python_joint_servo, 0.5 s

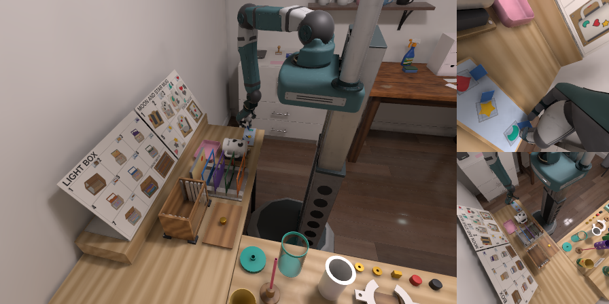R joints 34 85 108 -38 -41, 355 -211 30, -29 -29 -91, 95 0 -30, 7, tips 15 31 124, 15 62 125, 6 44 74. Torso joints 936. Base. Camera 39 922 849, 28 -71 -65, -94 -33 -5
arm.servo_j([0.590, 1.481, 1.889, -0.659, -0.724])
arm.gripper.move(0.007)
arm.move_thumb(0.015, 0.031, 0.124)
arm.move_index(0.015, 0.062, 0.125)
arm.move_middle(0.006, 0.044, 0.074)
torso.move(0.936)
base.move(0.000, 0.000, 0.000)

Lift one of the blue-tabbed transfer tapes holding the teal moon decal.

arm.gripper.move(0.000)
arm.move_thumb(0.015, 0.040, 0.124)
arm.move_index(0.016, 0.053, 0.125)
arm.move_middle(0.006, 0.044, 0.075)
